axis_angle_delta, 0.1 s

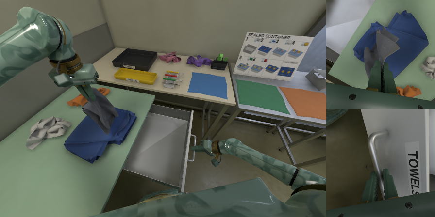R 338 -238 710, 30 64 -70, 30 64 71, 12. L 482 206 1081, 0 2 -100, 1 100 2, 3. Base. Head -10 50. Camera 141 -12 1371, 63 -11 -77, -17 -98 0

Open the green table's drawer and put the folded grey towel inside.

right position: -0.4 -0.8 -0.7; rotation: -0.82 0.53 -0.21 1.0; gripper: 0.8
left position: 0.1 0.0 0.0; rotation: 0.72 0.37 -0.58 0.1; gripper: 0.5
base: 0.0 0.0 0.0
